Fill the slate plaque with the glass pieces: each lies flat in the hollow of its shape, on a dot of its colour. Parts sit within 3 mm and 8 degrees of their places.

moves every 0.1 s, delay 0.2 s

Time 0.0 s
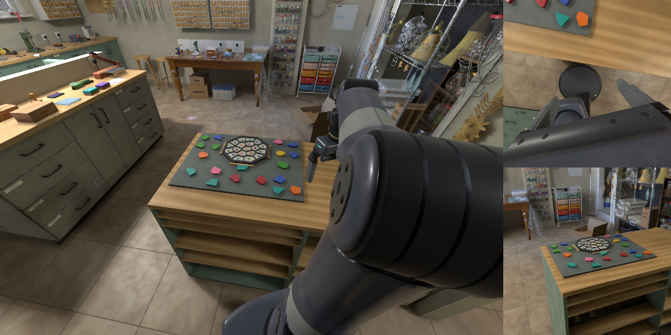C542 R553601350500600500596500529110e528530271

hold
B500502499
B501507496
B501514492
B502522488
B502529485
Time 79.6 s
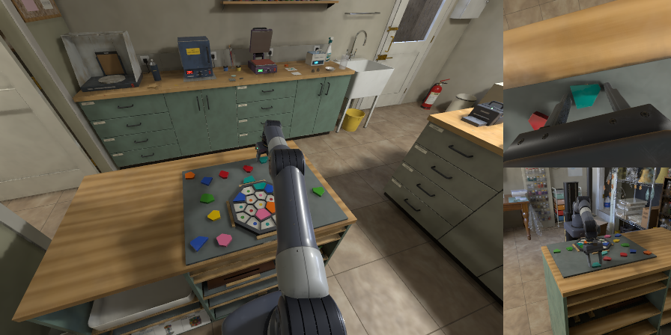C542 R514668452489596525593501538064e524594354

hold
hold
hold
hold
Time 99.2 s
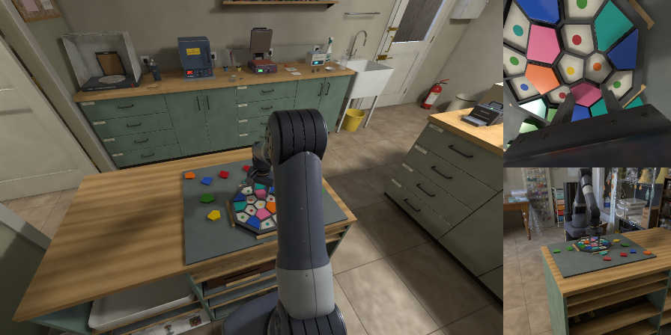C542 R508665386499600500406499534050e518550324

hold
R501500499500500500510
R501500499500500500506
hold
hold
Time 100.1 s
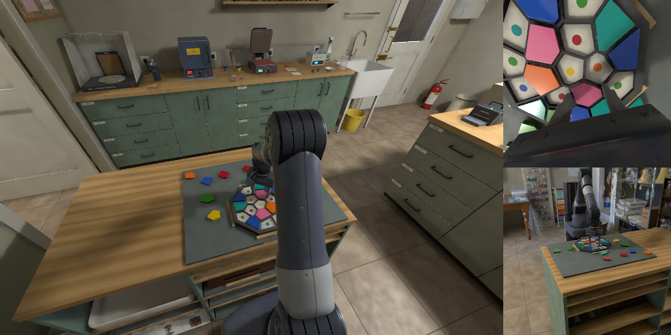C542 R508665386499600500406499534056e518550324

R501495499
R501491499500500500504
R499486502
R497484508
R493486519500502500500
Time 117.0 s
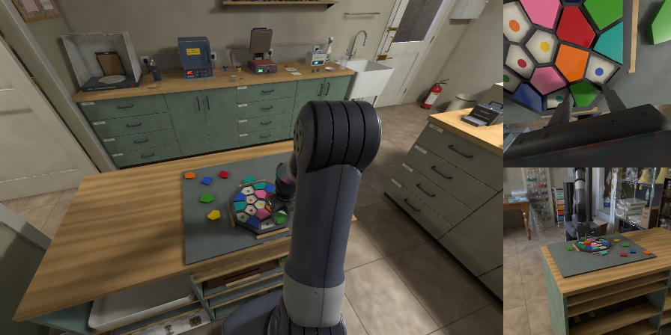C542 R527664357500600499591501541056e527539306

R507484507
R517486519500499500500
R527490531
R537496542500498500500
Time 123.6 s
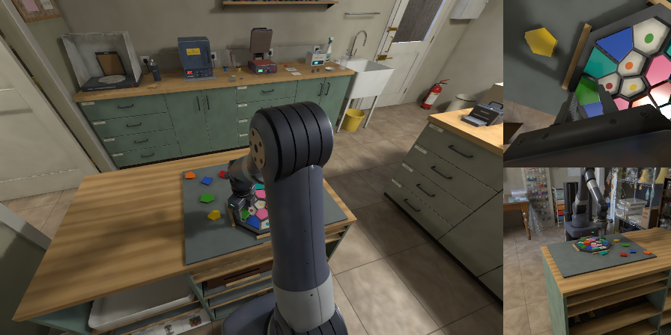C542 R490661358500600500553500585041e512540305

R501504500
R501504500
R501504499
R501505499
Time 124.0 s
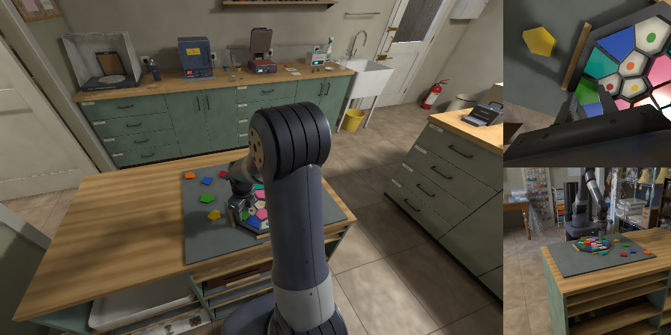C542 R490663358500600500553500585041e511541306

R500504500
R500503500
hold
R501500499
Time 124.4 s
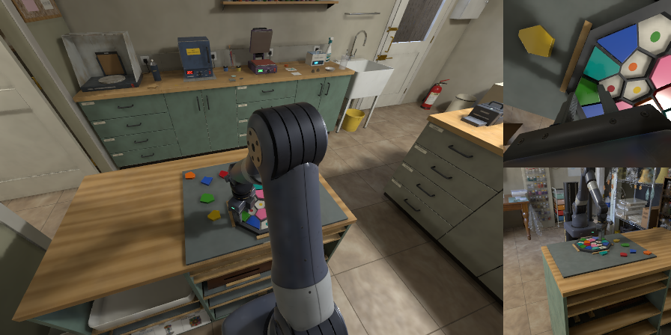C542 R490665358500600500553500585041e511541308

hold
hold
R501500500501500500510
R501500500500500500506
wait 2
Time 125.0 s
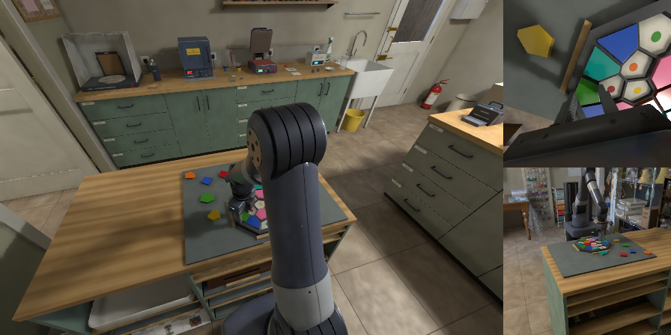C542 R490665358500600501553500585047e511541308

hold
hold
R500496499
R500491500501501500511
R498486502
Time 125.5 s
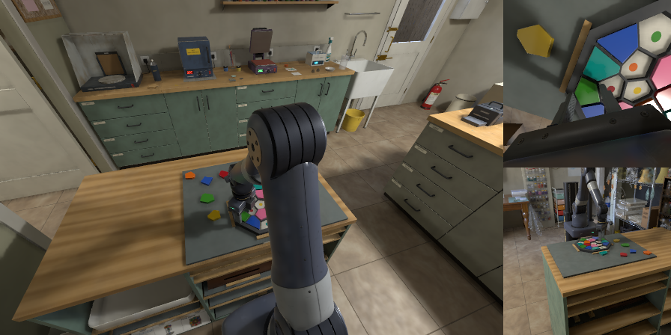C542 R490665358500600500553500585047e511541308

R494484505501501500500
R484487514501505500500
R473490524503508501500
R463495534504511502500
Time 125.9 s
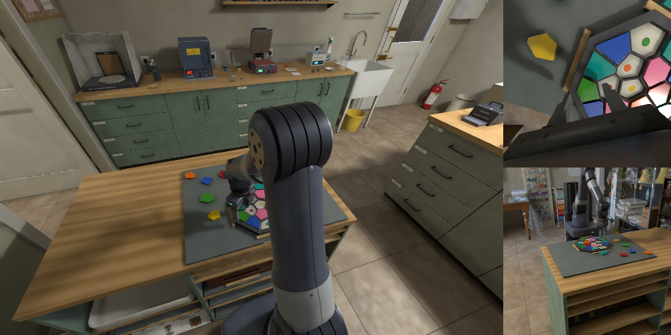C542 R488659360500600501555499583058e511540305

R458498539505513503500
R454500542505513503500
R453499543505513503500
R453499543505514504500
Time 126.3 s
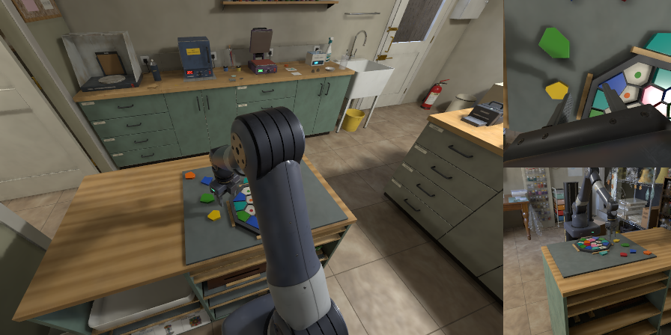C542 R471658375498600507569496572058e504545311

R453499543505514505500
R452499544505514505500
R453499543505514505500
R454500543506514505500
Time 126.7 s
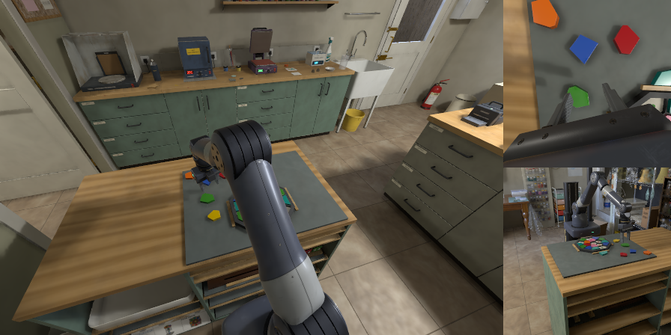C542 R448657396495599515584496554058e491560324

R455501542506513505500
R460503536504511504500
R469505529503509504500
R480506518503506503500
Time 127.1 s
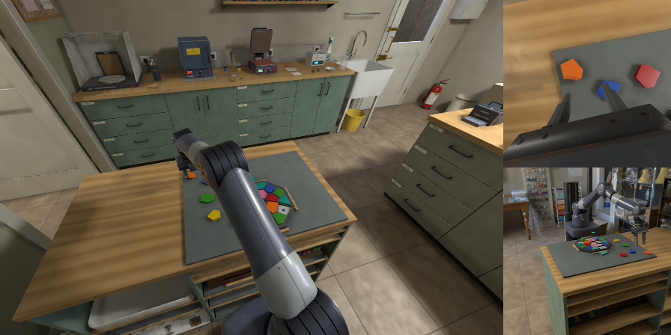C542 R428658413493597523593498537058e480580333

R492505509502503502500
R498503503
R500502501
R501501500
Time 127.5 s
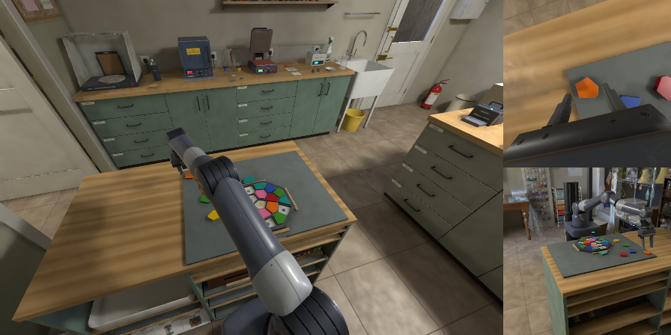C542 R422661419492596525595500531058e477589336

hold
hold
hold
hold
hold
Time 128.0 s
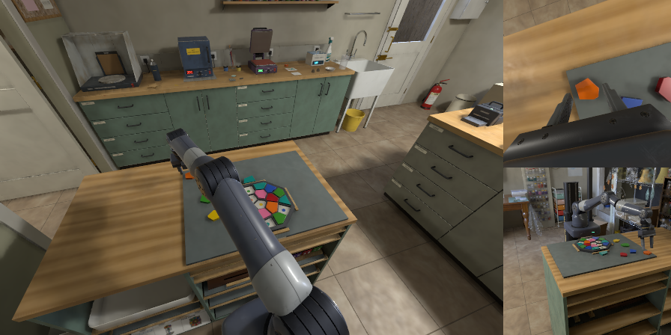C542 R422661419492596526595500531058e477590337

R502498499
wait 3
R501504499
R501509499
R501513499500499500500
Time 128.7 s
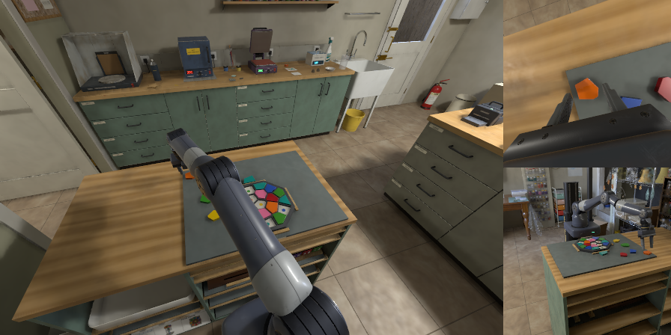C542 R422661419492596526595500531058e477590336

R501513500
R501510500
R502505499
R501501499
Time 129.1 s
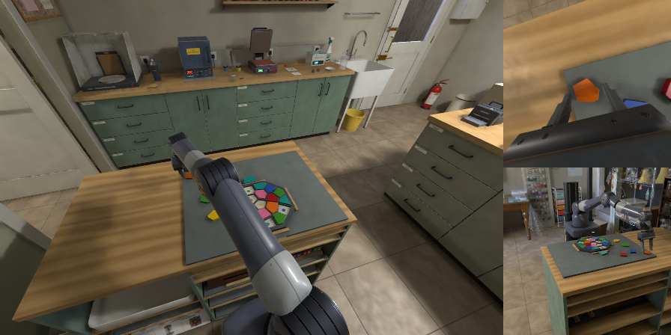C542 R422667419491596526595500532058e476592337

hold
hold
R501499499501500500485
hold
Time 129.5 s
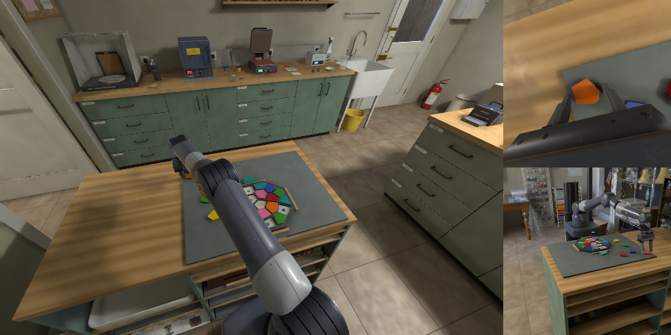C542 R422668419491596526595500532058e476592337

hold
hold
hold
hold
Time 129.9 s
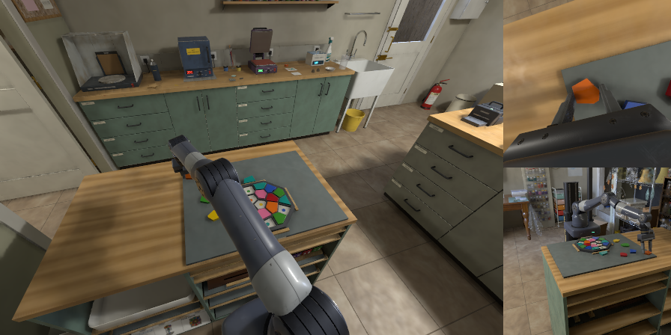C542 R422668419492596526595500532046e476592337

R502493500
R502486499
R504479498500502501500
R510476495500505500500
R523478489500513500500
